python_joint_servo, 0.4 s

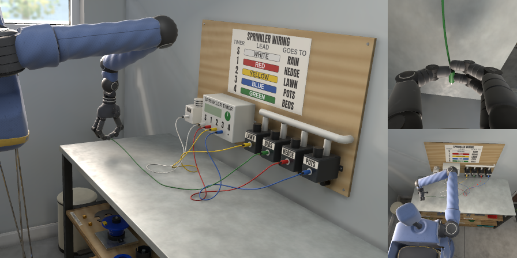R joints 99 2 -113 105 -61 2 8, 600 202 954, 0 9 -100, -100 -8 -1, 1, tips 0 -15 159, 15 4 160, -15 13 160. Torso joints 807. Base. Camera -160 -1661 1583, 53 80 -27, 84 -54 6
arm.servo_j([1.729, 0.031, -1.973, 1.839, -1.064, 0.026, 0.135])
arm.gripper.move(0.001)
arm.move_thumb(0.000, -0.015, 0.159)
arm.move_index(0.015, 0.004, 0.160)
arm.move_middle(-0.015, 0.013, 0.160)
torso.move(0.807)
base.move(0.000, 0.000, 0.000)

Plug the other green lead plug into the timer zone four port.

arm.servo_j([1.847, 0.056, -1.891, 1.885, -1.116, 0.147, 0.173])
arm.gripper.move(0.000)
arm.move_thumb(0.000, 0.003, 0.147)
arm.move_index(0.015, -0.010, 0.151)
arm.move_middle(-0.015, -0.003, 0.152)
torso.move(0.805)
